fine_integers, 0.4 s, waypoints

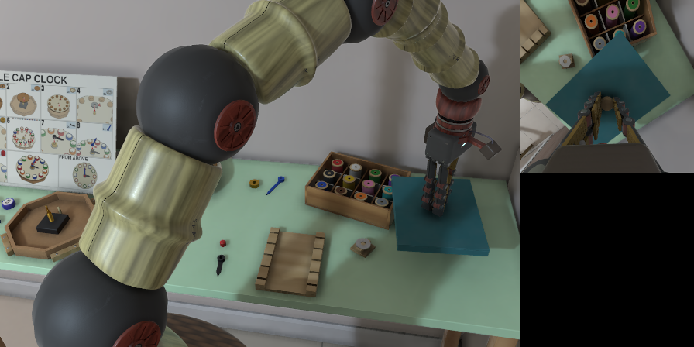R 671 -320 124, 0 0 -100, 88 -48 0, 24. Base. Camera -217 -280 843, 74 29 -61, 33 -94 -5
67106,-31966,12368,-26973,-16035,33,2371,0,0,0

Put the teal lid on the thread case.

69771,-27566,12277,-22844,-21523,-8,0,-2,-3,0
